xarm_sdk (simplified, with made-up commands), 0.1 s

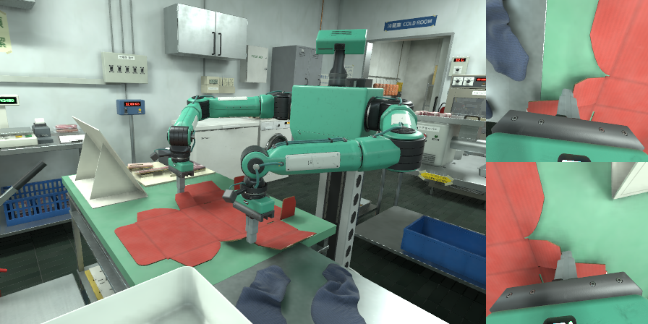R 652 -286 34, 1 0 -100, -18 -98 0, 0. L 720 109 35, 0 0 -100, -16 -99 0, 0. Base. Camera 1260 537 427, -73 -63 -26, -66 75 4
right.set_servo_cartesian([652.4, -286.2, 33.7, 180.0, -0.3, -10.1])
right.set_gripper_position(0)
left.set_servo_cartesian([720.2, 109.4, 34.9, -179.7, 0.1, -9.1])
left.set_gripper_position(0)
base.move(0.0, 0.0, 0.0)

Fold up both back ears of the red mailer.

right.set_servo_cartesian([657.8, -251.1, 62.9, 180.3, -0.4, -10.0])
left.set_servo_cartesian([714.0, 74.2, 63.4, -180.0, 0.1, -9.2])
left.set_gripper_position(1)
base.move(-0.1, 0.1, 0.0)
